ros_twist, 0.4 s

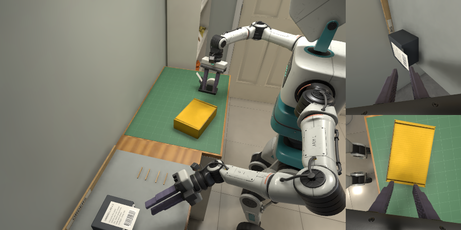R 482 -59 179, 1 14 -99, 100 -9 0, 50. L 428 651 131, 64 66 -40, -45 -10 -89, 30. Base. Camera 215 923 851, 34 -67 -66, -89 -46 1

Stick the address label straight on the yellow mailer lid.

right_twist: {linear: {x: 0.000, y: 0.000, z: 0.000}, angular: {x: 0.00, y: 0.00, z: 0.00}}
right_gripper: {position: 0.050}
left_twist: {linear: {x: 0.081, y: 0.075, z: -0.087}, angular: {x: 0.08, y: -0.39, z: -0.01}}
left_gripper: {position: 0.030}
cmd_vel: {linear: {x: 0.000, y: 0.000}, angular: {z: 0.000}}
